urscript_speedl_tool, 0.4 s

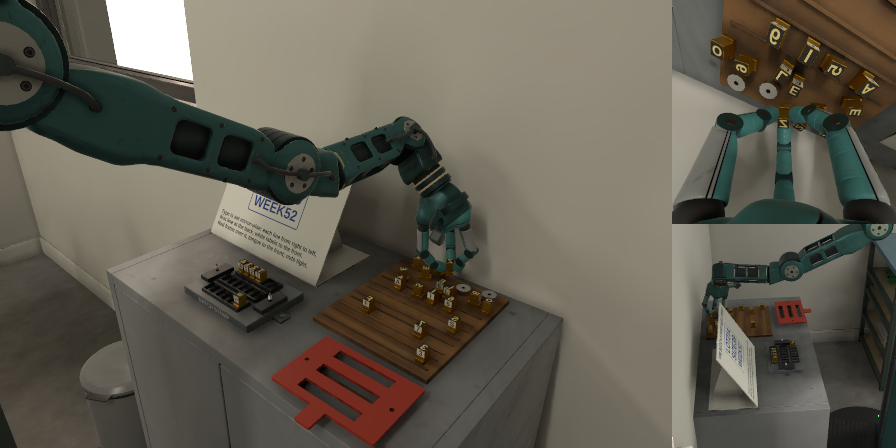R 206 465 804, 22 97 11, -68 6 73, 13, tips 0 -15 152, 13 8 152, -12 7 152. Base. Camera 1426, 0 43 90, 100 0 0

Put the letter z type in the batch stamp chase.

speedl(in_tool([-0.012, -0.003, -0.050, 0.00, 0.00, 0.00]), a=5)
rq_move(255)
set_thumb([0.000, 0.000, 0.000])
set_index([0.000, 0.000, 0.000])
set_middle([0.000, 0.000, 0.000])
set_base([0.000, 0.000, 0.000])
